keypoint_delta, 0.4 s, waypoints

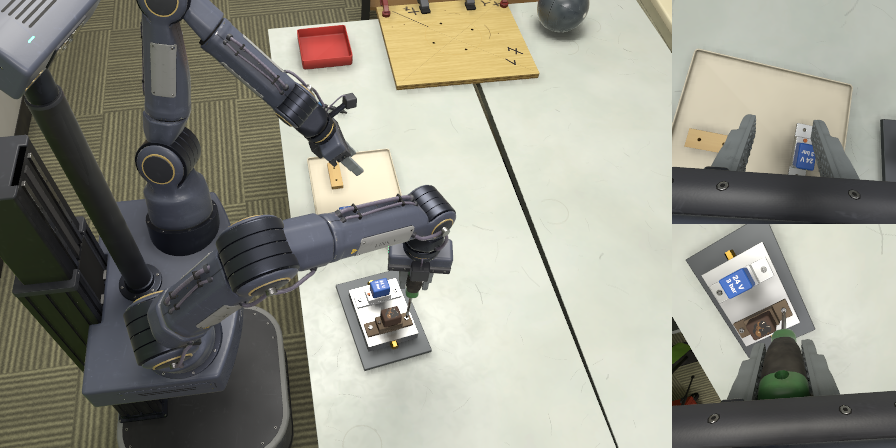R 146 1022 590, 0 100 0, 100 0 -7, 31. L 36 1050 921, 54 84 8, 26 -8 -96, 51. Base. Camera 1220, 0 82 58, 100 0 0

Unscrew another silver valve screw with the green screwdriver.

R499505501531500497470499502 L500500500 B500500500
